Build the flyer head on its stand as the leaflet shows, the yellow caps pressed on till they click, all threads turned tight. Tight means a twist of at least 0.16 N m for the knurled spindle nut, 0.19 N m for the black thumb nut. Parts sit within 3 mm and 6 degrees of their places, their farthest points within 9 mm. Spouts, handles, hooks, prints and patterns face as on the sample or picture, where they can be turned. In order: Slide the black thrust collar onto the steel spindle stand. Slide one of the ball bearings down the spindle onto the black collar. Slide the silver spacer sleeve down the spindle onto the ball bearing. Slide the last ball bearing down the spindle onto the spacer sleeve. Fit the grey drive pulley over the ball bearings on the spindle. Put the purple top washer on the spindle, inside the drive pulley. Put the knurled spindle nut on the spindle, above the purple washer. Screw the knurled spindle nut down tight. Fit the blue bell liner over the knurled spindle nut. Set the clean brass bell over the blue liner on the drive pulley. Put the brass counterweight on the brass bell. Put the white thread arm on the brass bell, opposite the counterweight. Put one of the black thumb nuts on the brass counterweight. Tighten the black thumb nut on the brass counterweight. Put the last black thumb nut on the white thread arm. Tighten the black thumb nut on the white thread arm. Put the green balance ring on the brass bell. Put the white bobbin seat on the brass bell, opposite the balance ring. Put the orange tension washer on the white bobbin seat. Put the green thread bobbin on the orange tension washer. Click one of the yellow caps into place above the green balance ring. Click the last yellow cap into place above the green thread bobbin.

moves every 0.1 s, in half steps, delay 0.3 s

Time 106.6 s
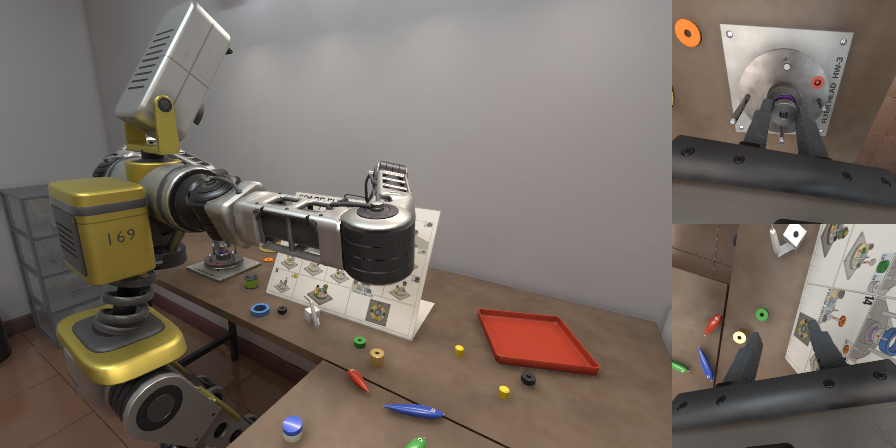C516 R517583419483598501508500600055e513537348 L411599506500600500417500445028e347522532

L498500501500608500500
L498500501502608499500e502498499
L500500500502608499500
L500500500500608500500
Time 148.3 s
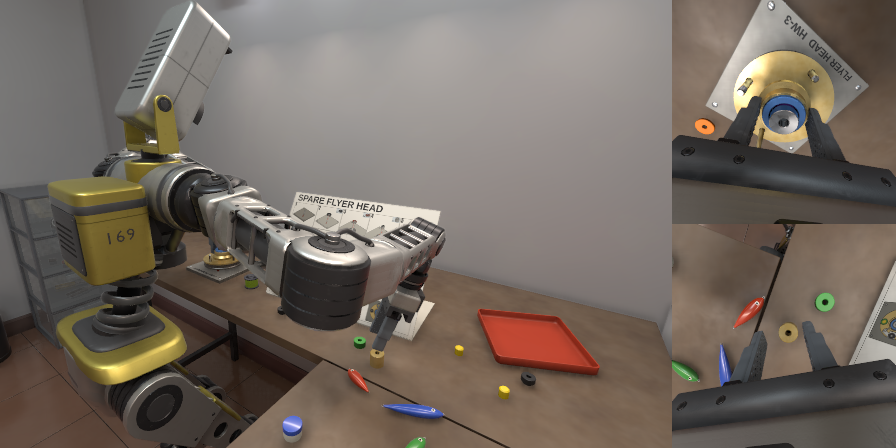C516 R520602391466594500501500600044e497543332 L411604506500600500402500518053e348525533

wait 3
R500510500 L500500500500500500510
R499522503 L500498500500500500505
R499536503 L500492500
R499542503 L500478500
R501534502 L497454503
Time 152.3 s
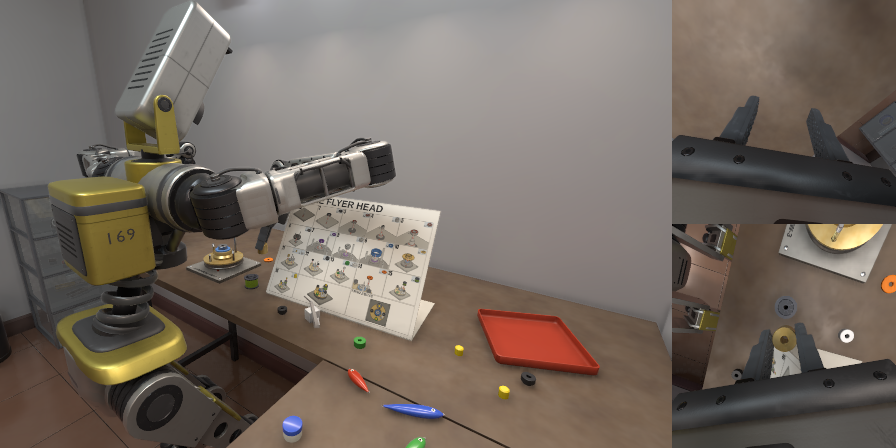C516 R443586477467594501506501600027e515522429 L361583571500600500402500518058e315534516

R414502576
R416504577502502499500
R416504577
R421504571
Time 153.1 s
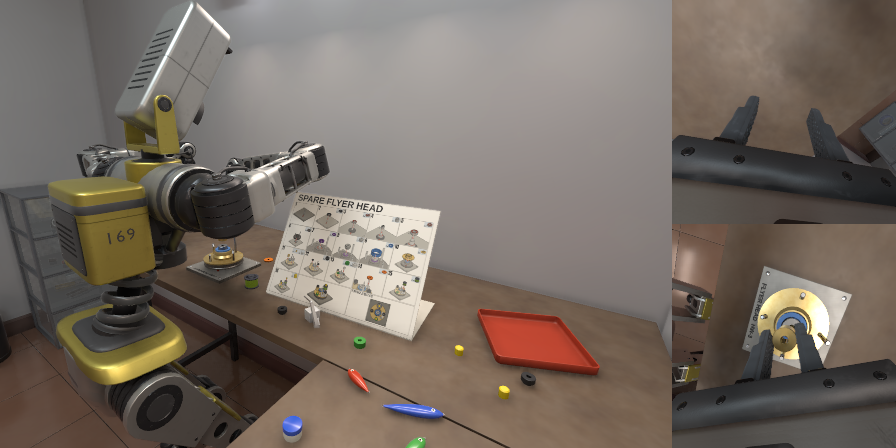C516 R407588507466594501508501600027e480527460 L361583571500600500402500518058e315534516

R498500507
hold
hold
hold
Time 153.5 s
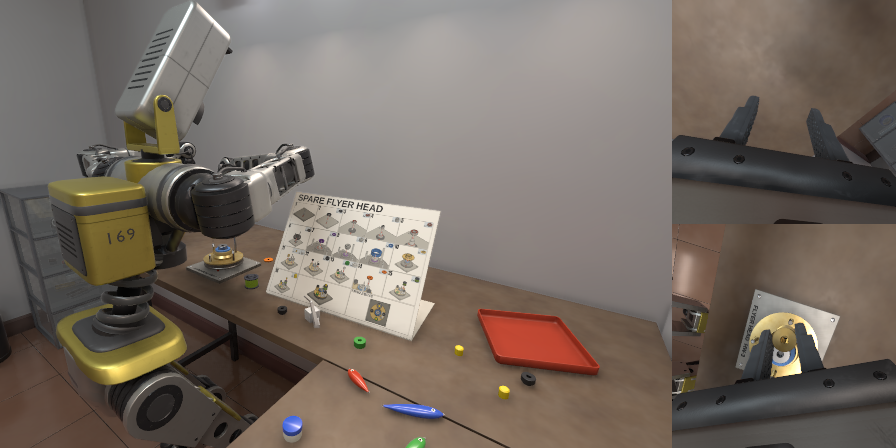C516 R402588511466594502508501600027e475528462 L361583571500600500402500518058e315534516

hold
R497504503
R490512508
R486522509
R484526508
R489522506
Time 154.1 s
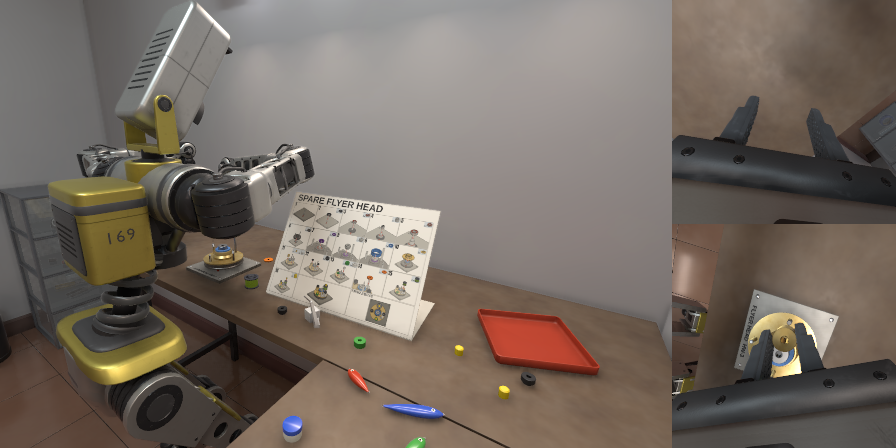C516 R402588512466594502508501600027e473529463 L361583571500600500402500518058e315534516

R496518501
R502518499
R502522499
R500528500
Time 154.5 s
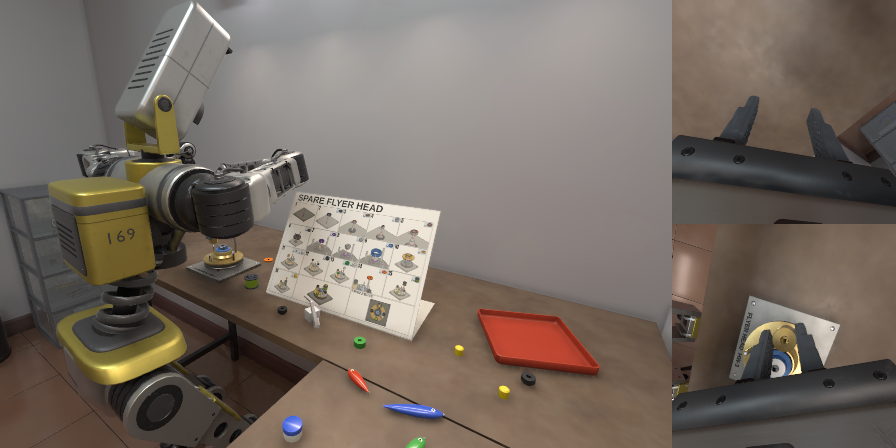C516 R399594513466594502508500600027e471532464 L361583571500600500402500518058e315534516

R500532500
R500528500
R500520500
hold
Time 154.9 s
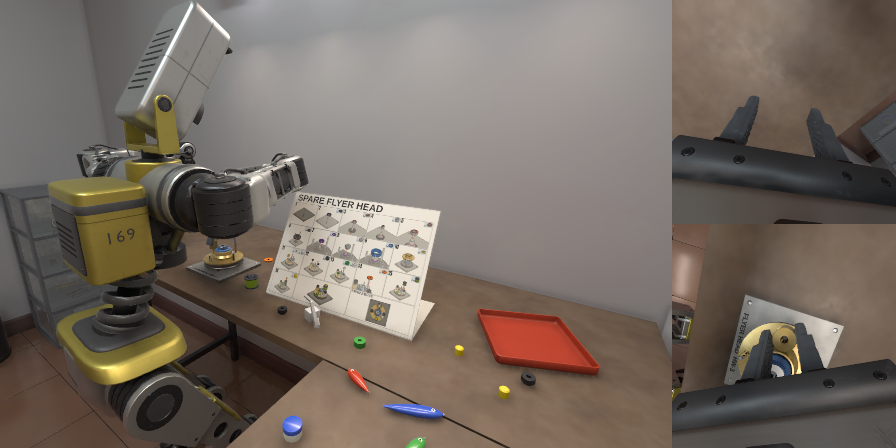C516 R399599513466594502508501600027e470535464 L361583571500600500402500518058e315534516

hold
hold
R500500500
hold
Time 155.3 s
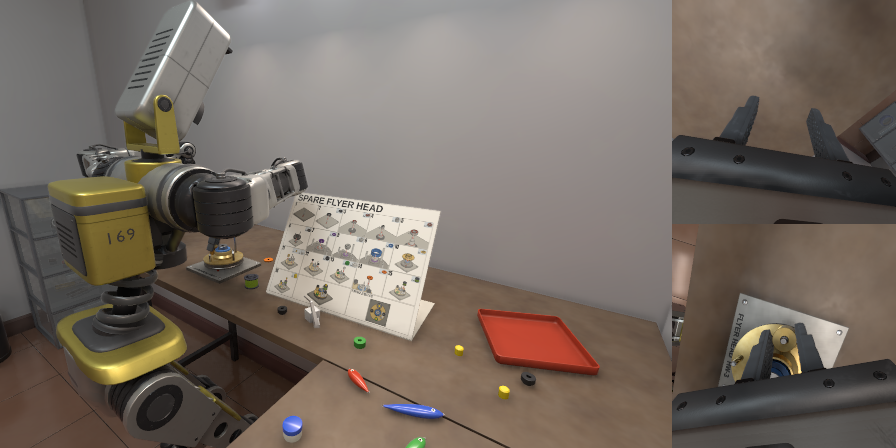C516 R399602513466594502508500600027e470536464 L361583571500600500402500518058e315534516

hold
hold
R500500500500500500510
R500500500500500500507
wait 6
R500496500
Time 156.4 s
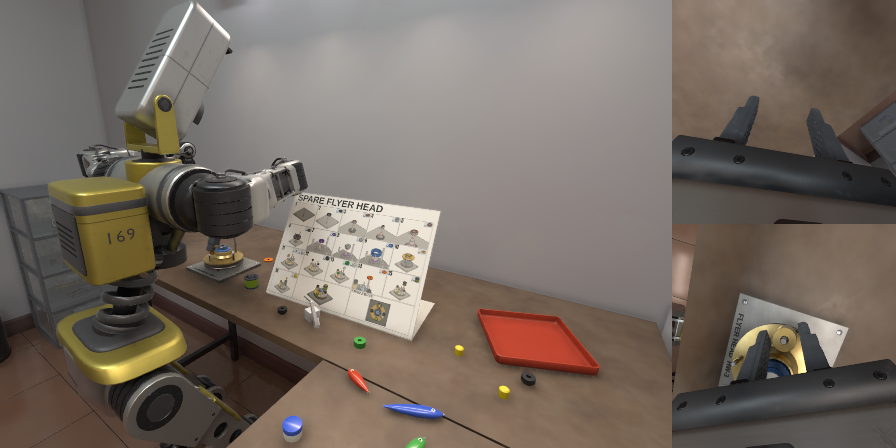C516 R399602513466594502508500600034e470536464 L361583571500600500402500518058e315534516

R500486500
R503468497
R508444493499498498500
R523434480499494498500
R548454454499488498500
R571478434499484496500
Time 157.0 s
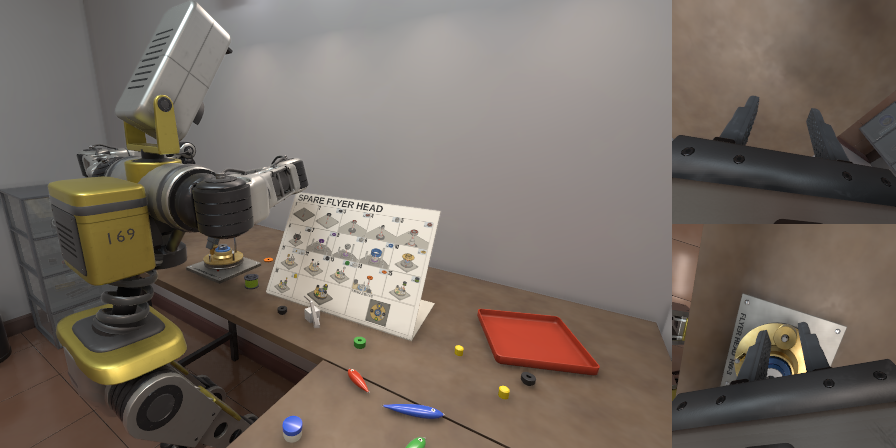C516 R400597513466594502508500600034e472532464 L361583571500600500402500518058e315534516

R579490427501482496500
R580496424501482496500
R581500422498482494500
R582500424498480494500
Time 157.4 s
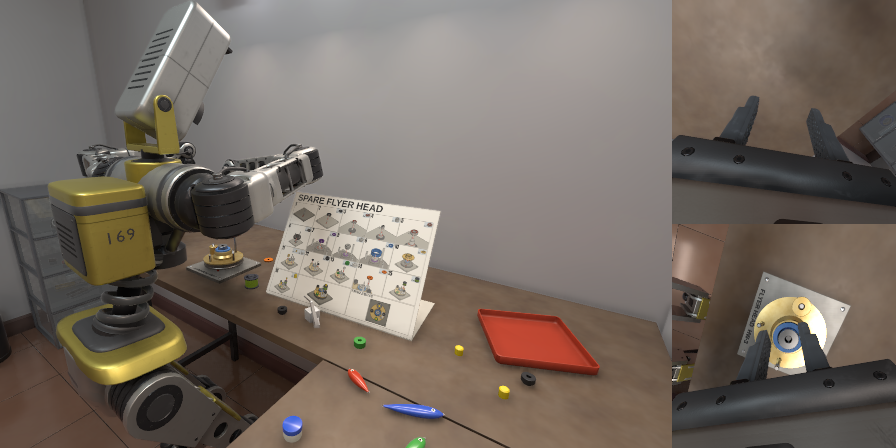C516 R411589502468595499499500600034e487526457 L361583571500600500402500518058e315534516

R582500424501480496500e567488437
R582500424501482496500e567488429
R580498424498482494500e562494426
R582500424498480494500e554496423
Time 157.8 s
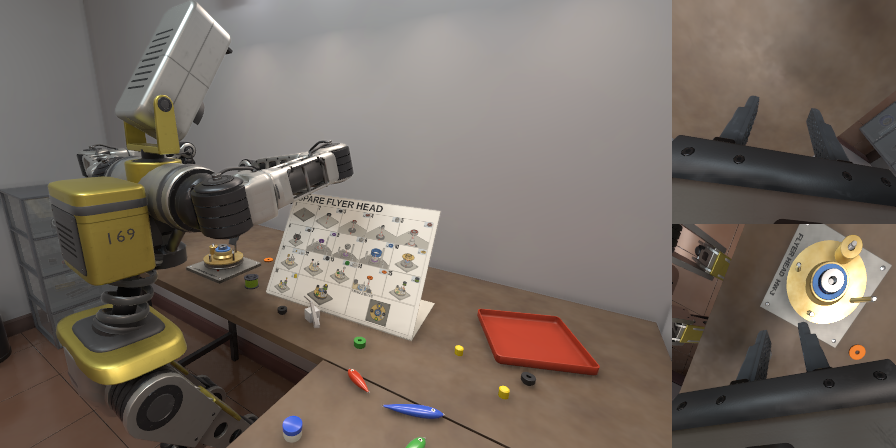C516 R429588485472596496485500599034e504524444 L361583571500600500402500518058e315534516

R582500424501480496500
R582498424501482496500
R582498424500482494500
R581500426500480494500
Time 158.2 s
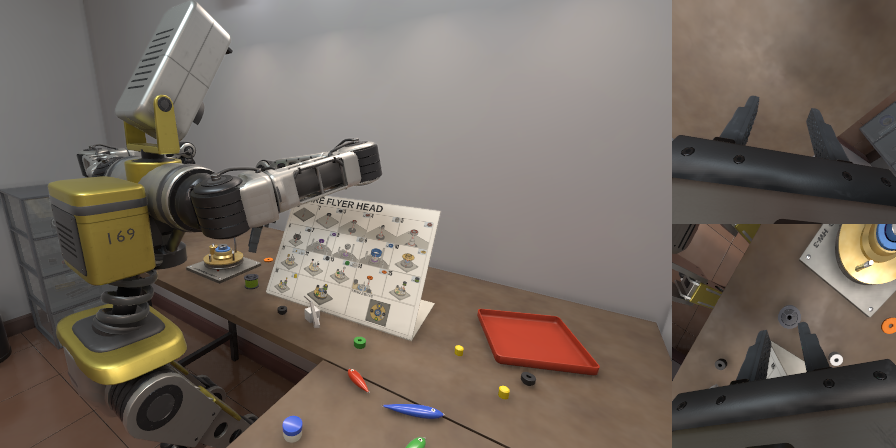C516 R447587469476597493471500596034e517523425 L361583571500600500402500518058e315534516

R581500426501480496500e524504390
R583498426501482496500
R582498424501482496500
R579502427501482496500
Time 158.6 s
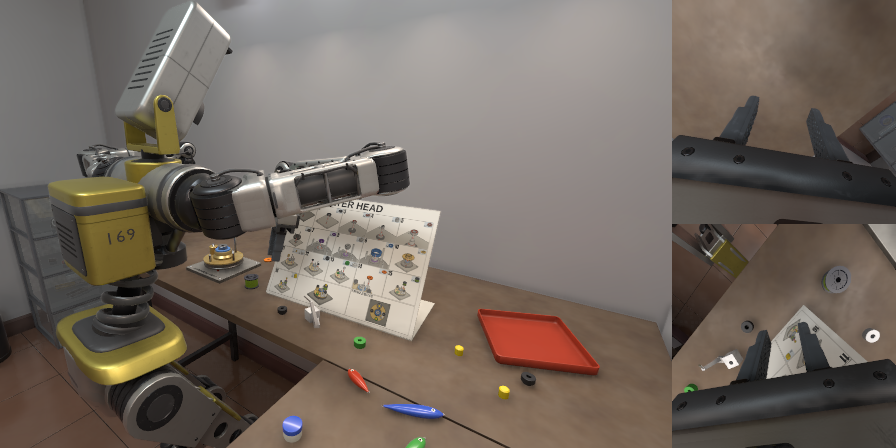C516 R464587452480598491458500591034e525524402 L361583571500600500402500518058e315534516

R571508436501484496500
R555516450501486496500
R529524473
R510524492
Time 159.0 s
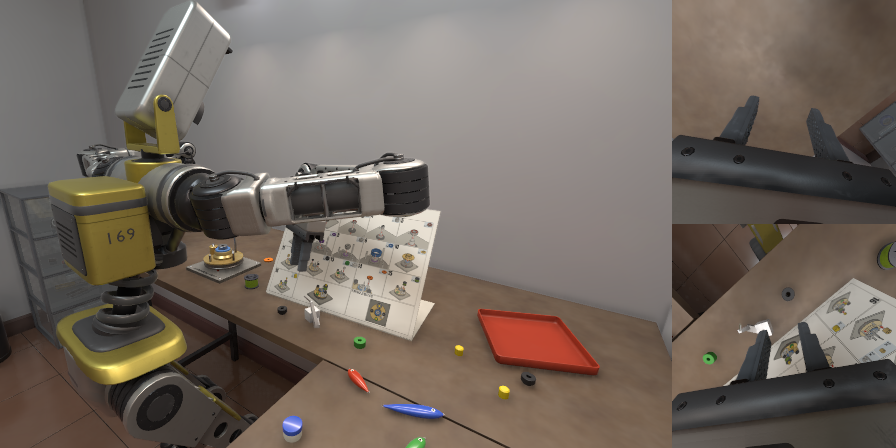C516 R482587436484598491447500585034e525529376 L361583571500600500402500518058e315534516

R504514499
hold
hold
hold
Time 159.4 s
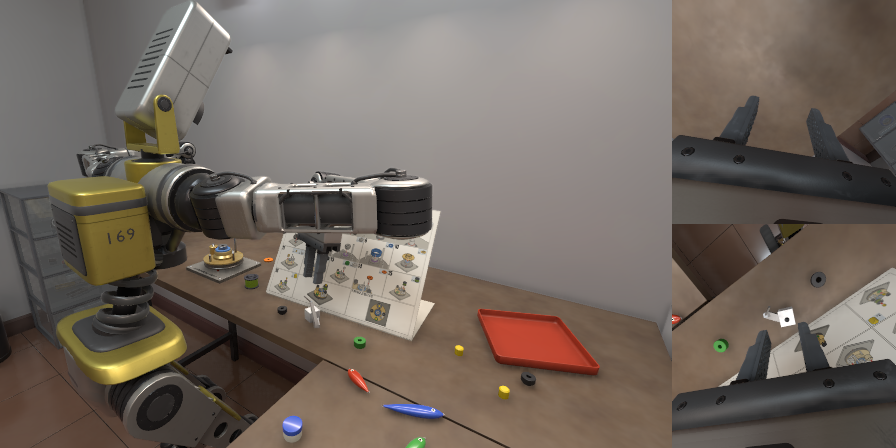C516 R487591431486599490442500582034e524532371 L361583571500600500402500518058e315534516

R501508502
R501520502
R498536501
R498548501
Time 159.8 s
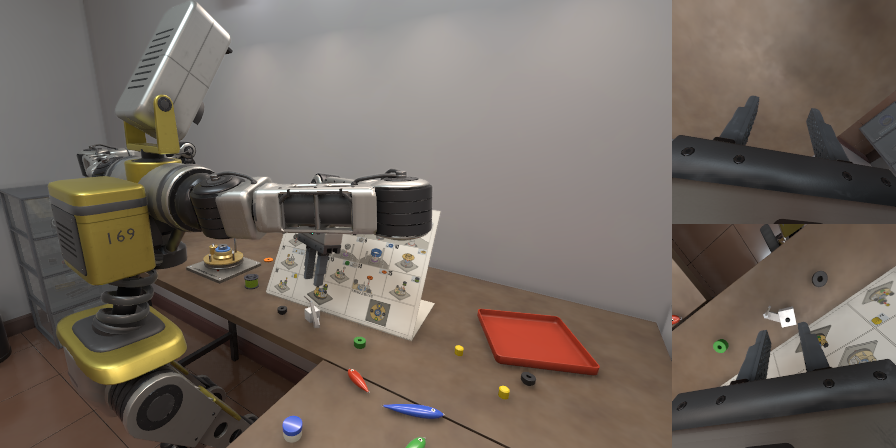C516 R487592431486599490443500582034e524532371 L361583571500600500402500518058e315534516

R499552503e503510514
R501554502e504508511
R501550502
R500542500
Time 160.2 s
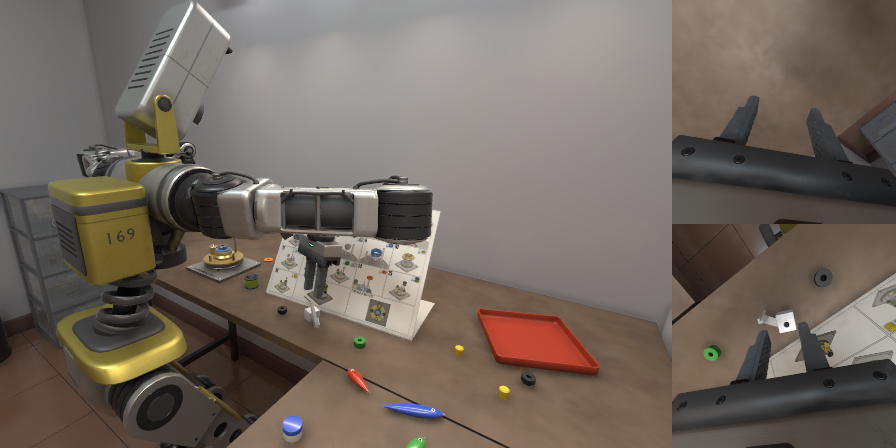C516 R487602432486598490443501582034e524535373 L361583571500600500402500518058e315534516

R500530500
R500520500
R500510500
hold
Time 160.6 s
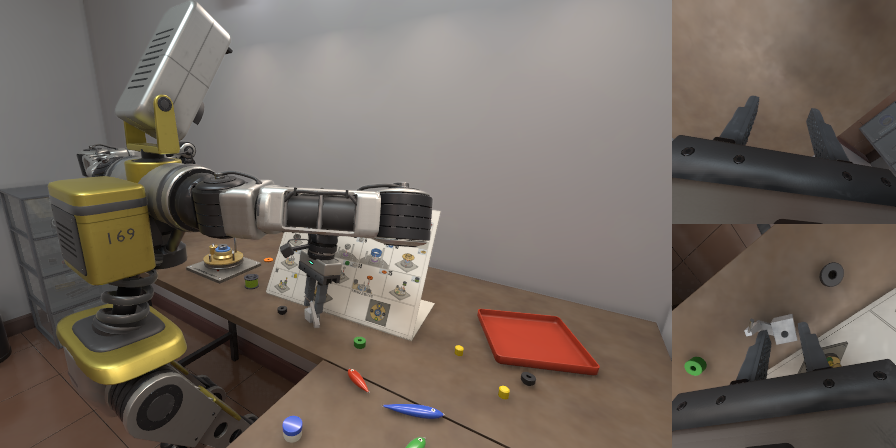C516 R487611432486599490443500582034e525537375 L361583571500600500402500518058e315534516

hold
R500500500500500500466
hold
hold
hold
